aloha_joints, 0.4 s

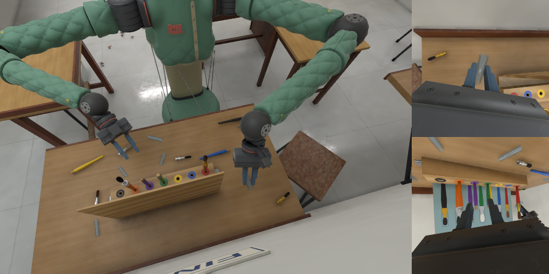R joints 98 80 -102 133 47 -37 41, 696 -323 140, 77 36 -52, -49 86 -13, 34. L joints 100 35 -100 100 67 -63 58, 905 59 144, 56 -14 -81, -25 -97 -1, 18. Torso joints 534. Base. Camera 1032 -122 807, -44 11 -89, 25 97 0
[1.750, 0.611, -1.741, 1.748, 1.174, -1.104, 1.013, 0.16, 1.703, 1.404, -1.782, 2.324, 0.817, -0.651, 0.710, 0.30, 0.534, 0.000, 0.000, 0.000]

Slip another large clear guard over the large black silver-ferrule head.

[1.755, 0.642, -1.714, 1.959, 0.794, -1.102, 1.309, 0.13, 1.775, 1.361, -1.804, 2.344, 1.183, -0.832, 0.367, 0.30, 0.534, 0.000, 0.000, 0.000]
